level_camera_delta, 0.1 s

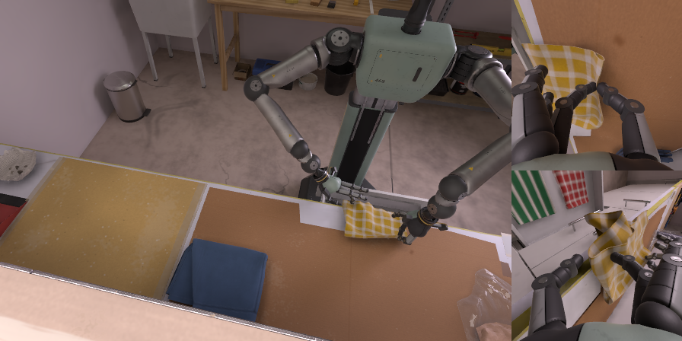R 373 1121 692, 66 66 -36, 65 -74 -15, 41, tips 0 -30 145, 23 101 130, 0 28 146, -23 102 129. L 538 1066 520, -14 99 7, -22 4 -98, 0, tips 0 9 146, 23 -77 145, 0 -6 148, -23 -78 145. Base. Camera 1979, 0 79 61, 100 -1 0

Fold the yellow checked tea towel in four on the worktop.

R500500500500500500491t500505500i500501499m500496500r500500500 L500500500500500500500t500474484i500500500m500540472r500500500 B500500500
